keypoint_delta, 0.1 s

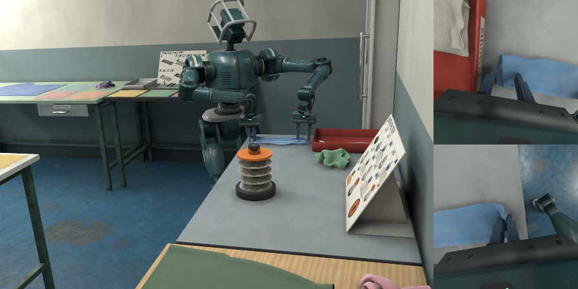R 135 697 2197, 5 100 -2, -96 5 26, 8. L 376 680 2129, -5 100 1, -96 -5 28, 40. Base. Camera 712, -2 31 95, 100 6 0

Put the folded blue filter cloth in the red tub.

R499504500495501502504500500 L500513498501500500501499500 B500500500
